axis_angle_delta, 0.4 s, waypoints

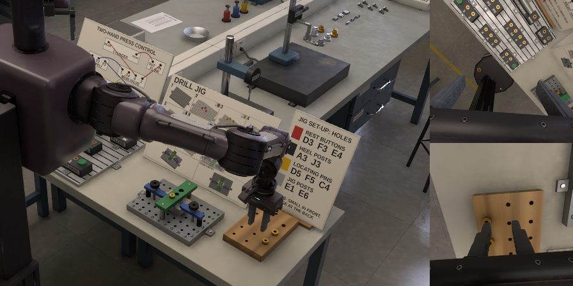R 399 -475 87, 0 0 -100, 9 100 0, 32. L 367 248 454, 0 0 -100, 64 -77 0, 110. Base. Camera -858 -992 1274, 73 39 -57, 52 -85 8

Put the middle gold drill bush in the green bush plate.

right position: 0.6 -3.3 -2.3; rotation: -0.71 -0.70 -0.06 0.4
left position: 0.0 0.0 0.0
base: 0.0 0.0 0.0
